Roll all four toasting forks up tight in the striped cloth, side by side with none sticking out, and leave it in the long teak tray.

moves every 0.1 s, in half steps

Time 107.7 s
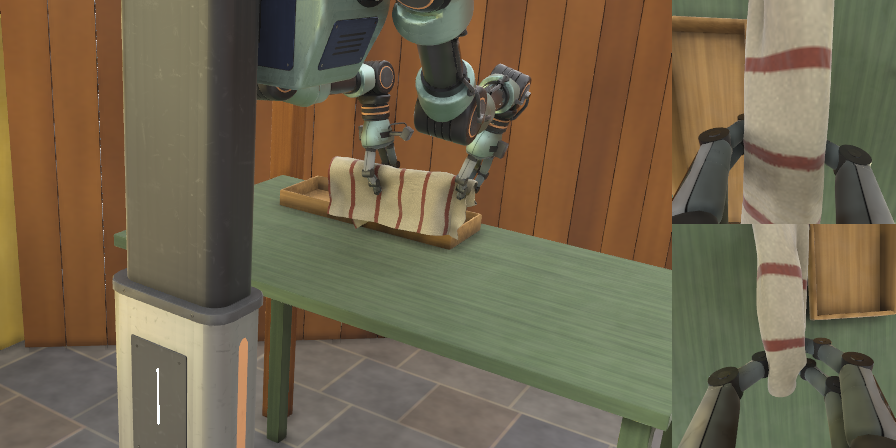C520 R574625663477596515554500584003t500492644i512518644m488505643e550567582 L533633689514599491446500416024t500516643i512480647m488468648e473566633

B509505501
B509505501
B509505500
B509506500
B509506501
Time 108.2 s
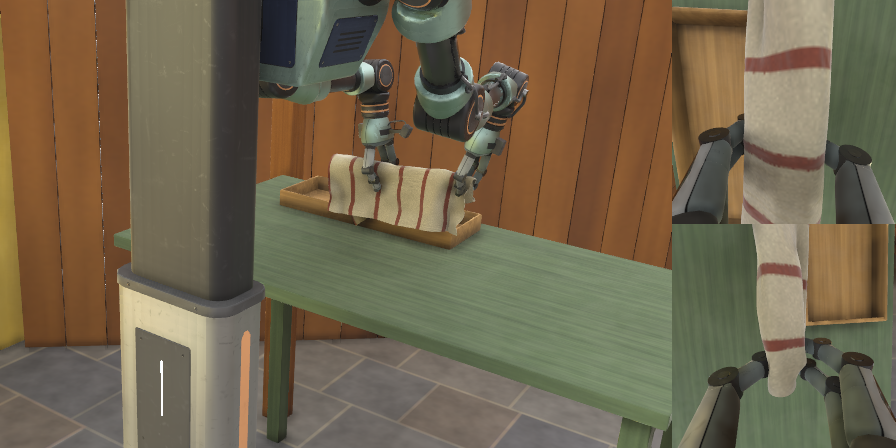C520 R574625668476596515554500584003t500492644i512518644m488505643e550567588 L533633695514599491446500416024t500516643i512480647m488468648e473566638

B508505501
B507504500
B507504500
B506503500
B505503500
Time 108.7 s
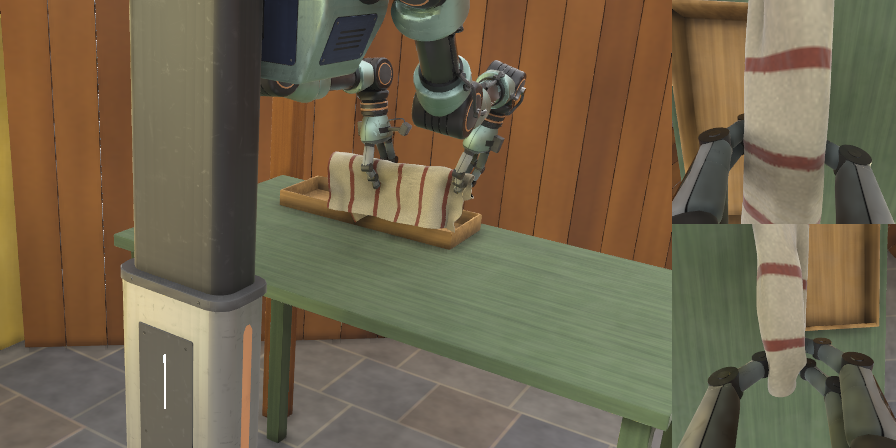C520 R574625673477596515554500584003t500492644i512518644m488505643e550567592 L533633699514599491446500416024t500516643i512480647m488468648e473566643

B504502500
hold
B501501500
hold
B501501500
